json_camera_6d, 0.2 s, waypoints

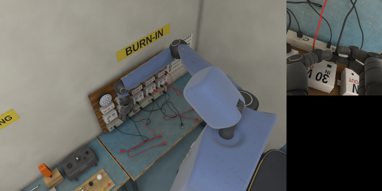R -121 151 1599, 1 50 86, -55 72 -42, 9, tips 0 -16 159, 15 16 158, -15 16 162. Base. Camera 1424, -8 -68 -73
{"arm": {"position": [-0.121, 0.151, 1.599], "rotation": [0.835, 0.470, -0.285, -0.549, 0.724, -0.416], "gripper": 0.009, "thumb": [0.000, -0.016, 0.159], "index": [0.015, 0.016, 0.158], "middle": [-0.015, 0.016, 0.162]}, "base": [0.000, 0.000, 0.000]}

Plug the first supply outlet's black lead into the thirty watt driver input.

{"arm": {"position": [-0.126, 0.147, 1.605], "rotation": [0.823, 0.507, -0.258, -0.568, 0.710, -0.416], "gripper": 0.000, "thumb": [0.000, -0.006, 0.153], "index": [0.015, 0.012, 0.156], "middle": [-0.015, 0.003, 0.155]}, "base": [0.000, 0.000, 0.000]}
